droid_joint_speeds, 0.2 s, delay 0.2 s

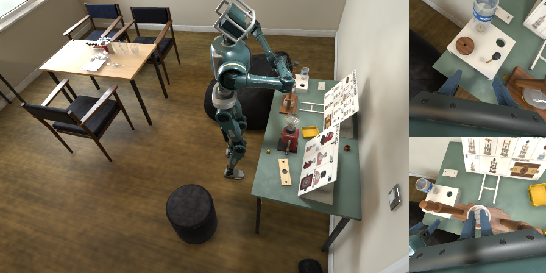R joints 82 6 -101 100 48 -78 -91, 455 77 991, 52 12 -85, 22 -98 0, 12. L joints 61 65 -103 117 24 -58 -90, 420 301 862, 49 9 -87, 20 -98 1, 70. Torso joints 491. Base. Camera 149 -1460 2224, -17 63 -76, 99 11 -13

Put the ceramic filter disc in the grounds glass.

[-0.03, -0.01, -0.03, -0.03, -0.04, 0.03, 0.01, 1.00, 0.00, 0.00, 0.00, 0.00, 0.00, 0.00, 0.00, 0.36, 0.000, 0.000, 0.000, 0.00]
